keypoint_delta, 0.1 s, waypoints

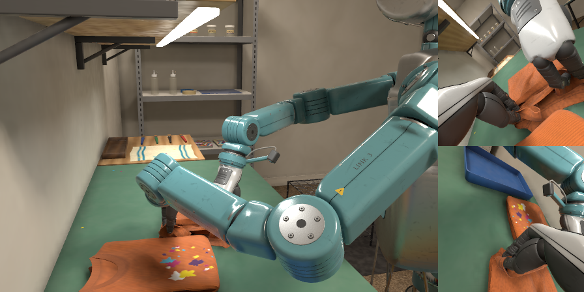R 21 373 745, 11 98 14, -60 17 -78, 0, tips 14 36 125, 21 49 125, 2 47 124. L -112 371 750, -4 97 24, 16 24 -96, 0, tips 15 -37 125, 22 -51 126, 5 -54 127. Base. Camera 414, 0 24 97, 100 0 0

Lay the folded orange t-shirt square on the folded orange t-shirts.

R499500498498500498498500498t502508497i500503499m502508500 L500498505501501488503505479t501493496i498498498m499497497 B500500500
